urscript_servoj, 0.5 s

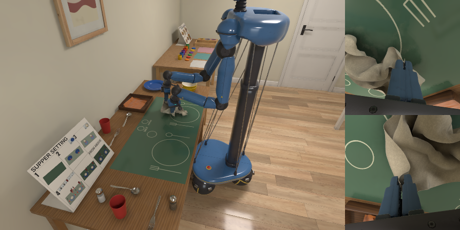R joints -31 21 84 -4 -101 6, 513 22 863, 9 -3 -100, -40 92 -6, 8. L joints -1 -9 114 15 -92 -52, 427 151 841, 22 -27 -94, 82 57 3, 2. Torso joints 704. Base. Camera 70 1452 1719, 22 -80 -56, -97 -26 -1
servoj([-0.5340, 0.3645, 1.4581, -0.0722, -1.7629, 0.1080]) # right
rq_move(233) # right
servoj([-0.0177, -0.1533, 1.9888, 0.2657, -1.5991, -0.9116]) # left
rq_move(250) # left
set_torso([0.704])
set_base([0.000, 0.000, 0.0000])

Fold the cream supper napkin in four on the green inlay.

servoj([-0.5008, 0.3088, 1.5709, -0.0809, -1.7751, -0.2174]) # right
rq_move(240) # right
servoj([-0.0651, -0.1216, 2.0186, 0.1720, -1.6546, -1.0217]) # left
rq_move(255) # left
